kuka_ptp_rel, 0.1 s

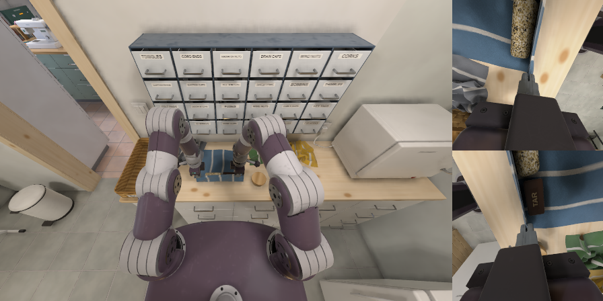R joints -17 42 24 91 0 23 -73, 444 -67 76, -1 0 -100, 100 0 -1, 2. L joints -5 61 -16 119 -1 16 -85, 440 158 69, -2 0 -100, -100 0 2, 2. Torso joints 811. Base. Head 0 52. Camera 19 0 830, 62 0 -78, 0 -100 0

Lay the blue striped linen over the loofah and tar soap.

R: PTP_REL {A1 0.32, A2 1.41, A3 -0.75, A4 -1.85, A5 -0.01, A6 1.19, A7 -0.31}
R: GRIP(0.0)
L: PTP_REL {A1 0.07, A2 0.92, A3 -0.27, A4 -1.98, A5 0.05, A6 1.33, A7 -0.13}
L: GRIP(2.1)
